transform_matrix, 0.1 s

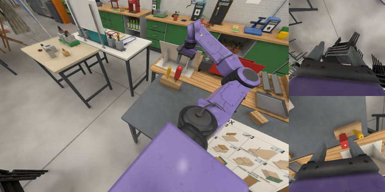R 323 -670 290, -1 -2 -100, 100 -1 -1, 70. L 455 302 353, 41 6 -91, -85 39 -36, 78. Base. Head -46 52. Camera 103 -54 682, 43 -44 -78, -72 -70 0
right matrix: 0.009 1.000 -0.005 0.323 1.000 -0.009 -0.016 -0.670 -0.016 -0.005 -1.000 0.290; gripper: 0.070
left matrix: -0.333 -0.848 0.413 0.455 -0.919 0.389 0.058 0.302 -0.210 -0.360 -0.909 0.353; gripper: 0.078
base: 0.000 0.000 0.000
head: -0.800 0.902

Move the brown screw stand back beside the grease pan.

done
